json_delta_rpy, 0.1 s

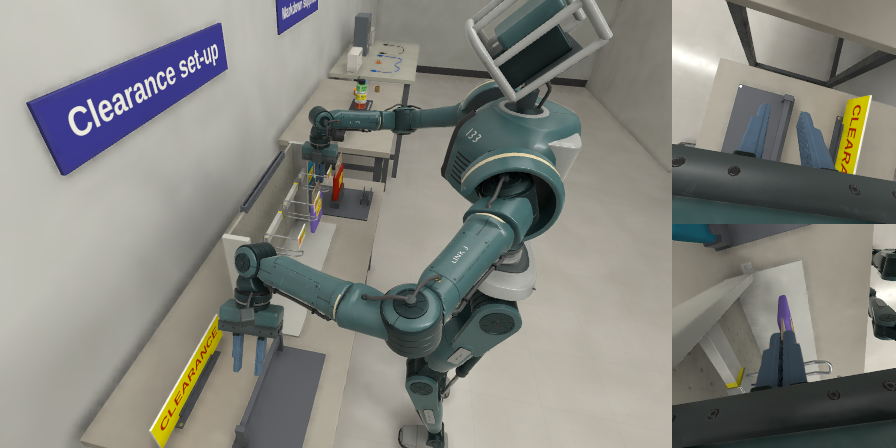R 541 -184 235, -1 6 -100, -100 -5 0, 2. L 466 520 242, -6 50 -86, 99 11 0, 30. Base. Camera 220 861 900, 19 -76 -62, -96 -26 3

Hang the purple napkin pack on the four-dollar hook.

{"right": {"position": {"x": 0.7, "y": 0.2, "z": 0.6}, "grip": 0.03}}
